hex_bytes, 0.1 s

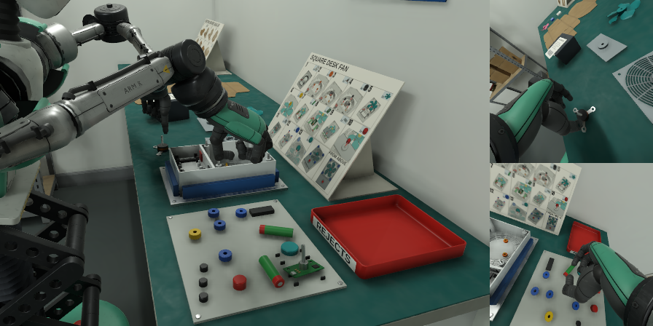R -4 284 628, -5 97 25, 99 1 16, 11, tips 17 29 106, 18 65 107, 7 43 74, -10 40 66, -22 39 60. L -225 360 1039, 3 100 1, 28 0 -96, 30, tips 15 -16 125, 15 -77 126, 6 -43 74, -10 -40 67, -21 -39 59. Base. Camera 433, 1 42 91, 100 -2 0

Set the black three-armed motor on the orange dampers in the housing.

78F7CF7A983081772DE498008008008008008008008008008008008008008008007F580680E7F97F47B8B1D800800800800800800800800800800800800800800800800800800
